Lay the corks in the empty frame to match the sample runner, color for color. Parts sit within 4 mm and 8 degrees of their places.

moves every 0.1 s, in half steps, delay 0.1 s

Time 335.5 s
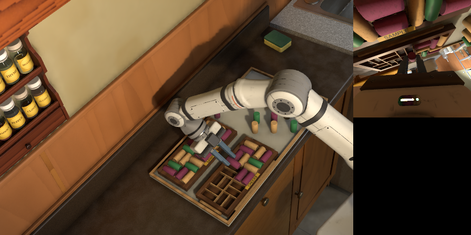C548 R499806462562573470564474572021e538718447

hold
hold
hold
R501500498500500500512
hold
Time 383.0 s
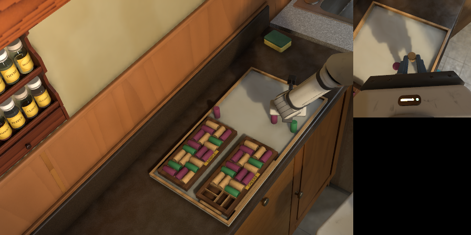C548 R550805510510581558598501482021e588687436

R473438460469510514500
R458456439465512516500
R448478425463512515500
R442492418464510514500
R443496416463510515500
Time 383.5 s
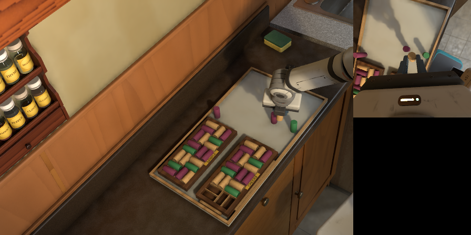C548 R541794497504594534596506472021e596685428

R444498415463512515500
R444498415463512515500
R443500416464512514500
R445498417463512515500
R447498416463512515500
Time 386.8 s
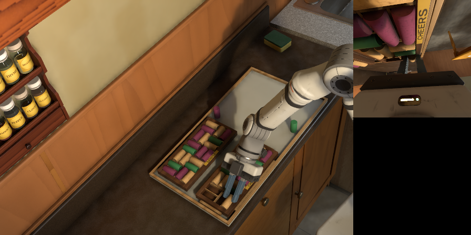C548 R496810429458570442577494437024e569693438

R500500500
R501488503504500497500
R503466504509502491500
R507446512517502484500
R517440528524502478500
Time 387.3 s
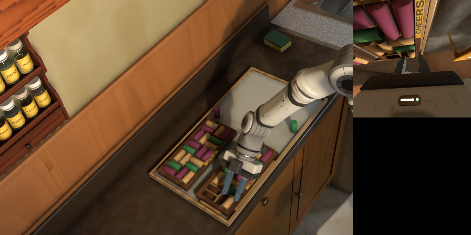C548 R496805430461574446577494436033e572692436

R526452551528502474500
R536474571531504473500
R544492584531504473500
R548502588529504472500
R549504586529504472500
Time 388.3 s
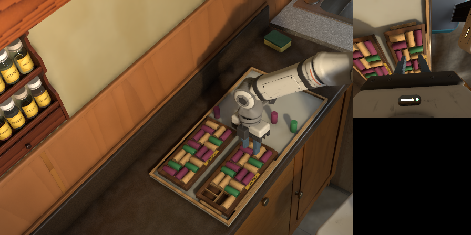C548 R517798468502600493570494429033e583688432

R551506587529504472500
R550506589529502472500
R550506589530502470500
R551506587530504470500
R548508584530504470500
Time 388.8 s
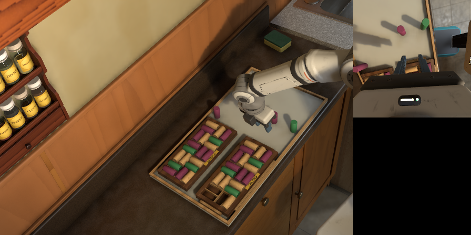C548 R529799491526595519567497426033e579690437

R543510577530502470500
R535510560528502474500
R524508538523502480500
R514506520513502486500
R507504508506500492500
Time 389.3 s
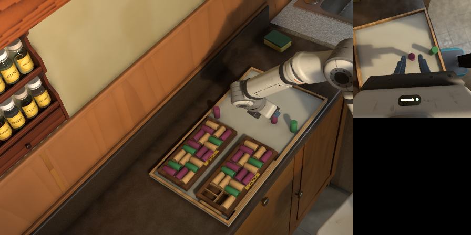C548 R538801506545580539565500424033e571694443

R504502502
R501500498
hold
R500512500
R501532498
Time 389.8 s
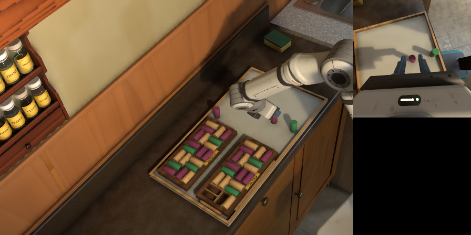C548 R538801507547579540565500424033e570694443

R501540498
R500532500
R500518500
hold
hold
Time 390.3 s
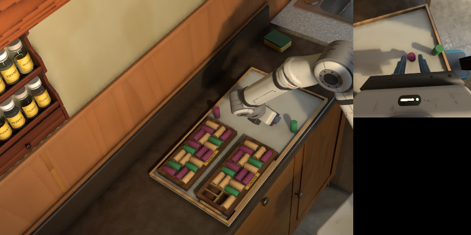C548 R538808507547579540565500424033e566697446

R500500500
hold
R500500500500500500483
hold
hold
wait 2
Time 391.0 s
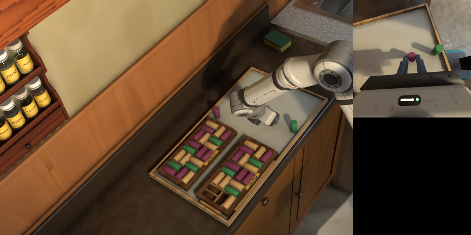C548 R538808507547579540565500424021e566697446

hold
R499488497496500505494
R498464495491500509500
R492442485481500515500
R482432469474500521500
R467444450471502523500
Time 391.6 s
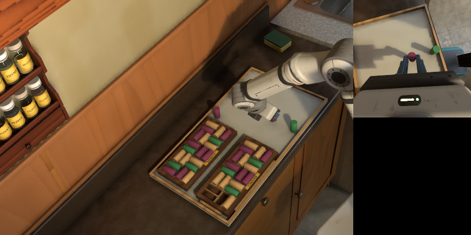C548 R538802505542584534565498424021e572694443

R457466432468502524500
R447486423467500526500
R445494417467500526500
R446496415467500526500
R446498415467500526500
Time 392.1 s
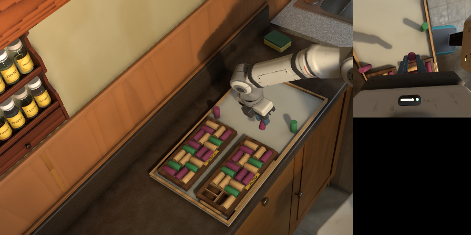C548 R527794489522597509566492425021e580689437

R445498417467502526500
R446498415465502525500
R446500415465500525500
R447504416467500526500
R447510418468500524500
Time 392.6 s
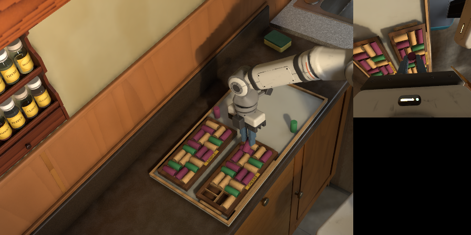C548 R512793467500598481568486428021e581689435

R447518418468500524500
R447526416467500526500
R447532416467502526500
R449532422465502525500
R454534431465502525500
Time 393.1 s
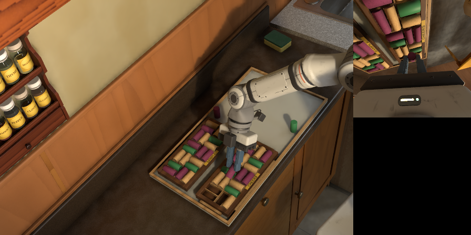C548 R499797446479587455571482432021e576690436

R466532447471500523500
R478524463477500520500
R490514480483500512500
R497506492
hold
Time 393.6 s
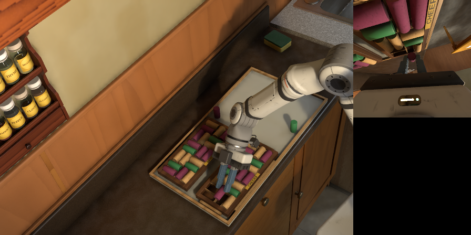C548 R491804434464569437574480436021e567695440

hold
hold
R501514498
R499526497500498500500
R499526497
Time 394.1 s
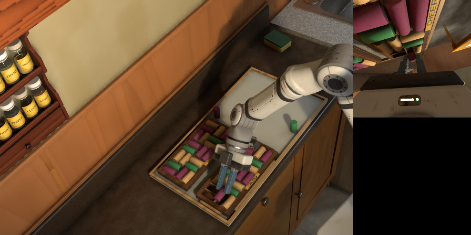C548 R491805434464568436574479436021e567695441

R500518500
hold
hold
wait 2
R500500500500500500512
hold
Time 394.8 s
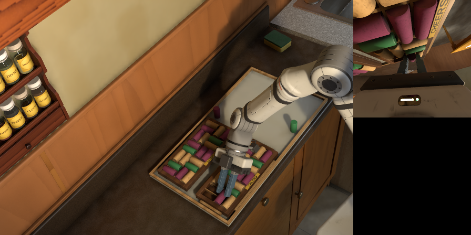C548 R491809433465568436575479437021e564697442

hold
hold
hold
hold
R500486500505498498500
R502466501512496495500
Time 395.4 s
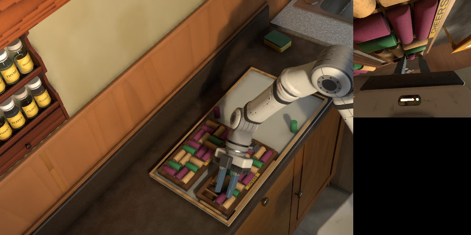C548 R491809433465568436575479437033e564697442

R512448508520494492500
R523444520528490489500
R536456536533488487500
R550476549535490484500
R559494558535490484500
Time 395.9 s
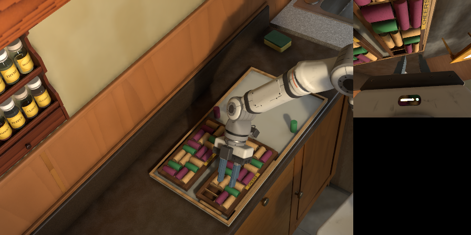C548 R495798437474582448578485439033e574691435

R561500561534488485500
R563502562534488485500
R563504562535490484500
R563504562537490485500
R563504562537488485500
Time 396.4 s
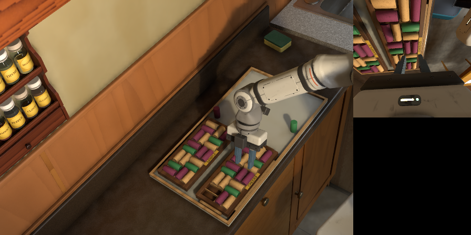C548 R510797453490596474582493443033e583687431

R565504563535488484500
R565504563535488484500
R565504563535488484500
R566504561535488484500
R566506561535490484500
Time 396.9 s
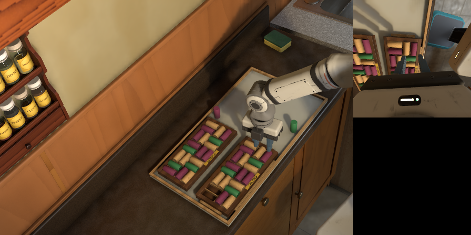C548 R527798469504600504587498450033e590686428

R565504563537490485500
R565504563537488485500
R565506563535488484500
R561508561535488484500
R556508554535490484500
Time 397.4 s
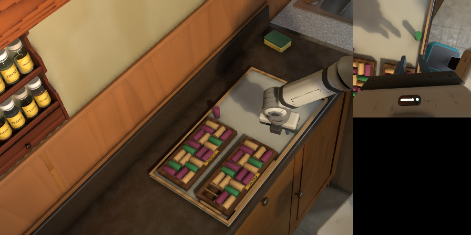C548 R543799485515592535591501459033e595685426

R544508542531490486500
R531506528526492488500
R517504515517494493500
R506502505
hold
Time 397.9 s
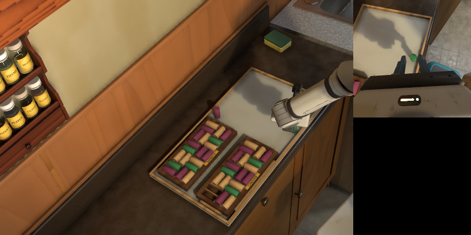C548 R553800495520579557594500467033e594685427

hold
R504524502
R505544503501502498500
R504544502
R500526500500500500500
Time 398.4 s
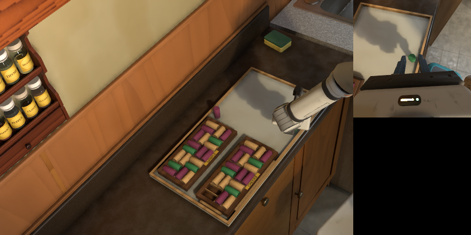C548 R554805495521579558594500466033e590686429

R501512498
hold
hold
hold
hold
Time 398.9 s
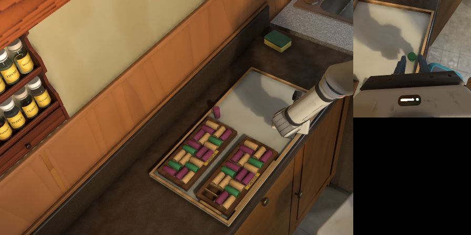C548 R553809495521579558594500466033e587687431

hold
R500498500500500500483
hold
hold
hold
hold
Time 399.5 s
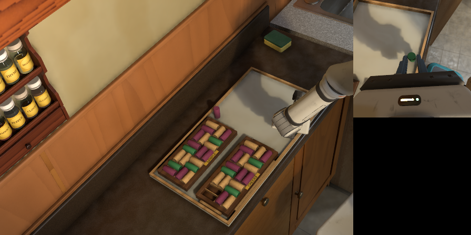C548 R553808495521579558594500466021e587687431

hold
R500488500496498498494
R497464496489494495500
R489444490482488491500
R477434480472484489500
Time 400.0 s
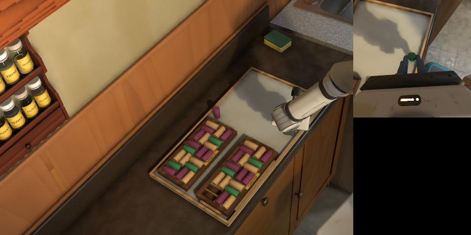C548 R553804495521581555595496469021e590686430

R459446466467482486500
R442468454465480485500
R431488446467478486500
R429496445467478486500
R429498445465480485500
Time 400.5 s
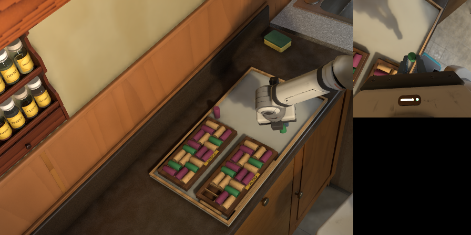C548 R540794485524591534597479489021e592685427

R429498445465480485500
R429498445467480486500
R429498445467480486500
R429498445467480486500
R428500447465480485500
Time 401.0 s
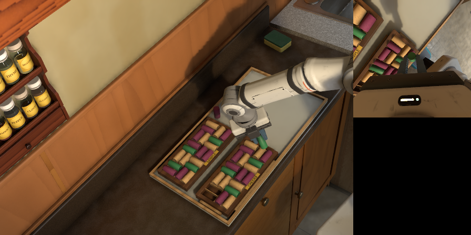C548 R522793470532594511593467515021e578689431

R428500447467480486500
R428502447466482488500
R429508445466482488500
R430516448467480486500
R430524448467480486500
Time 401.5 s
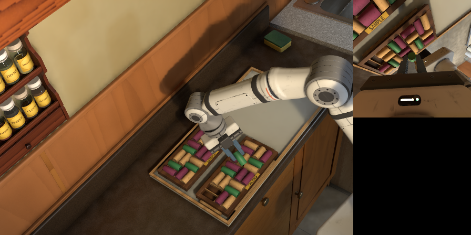C548 R503794456543590490584464541021e559698435

R428528447465480485500
R433530451465480485500
R439530457467480486500
R452526465470484488500
R469520476476486490500
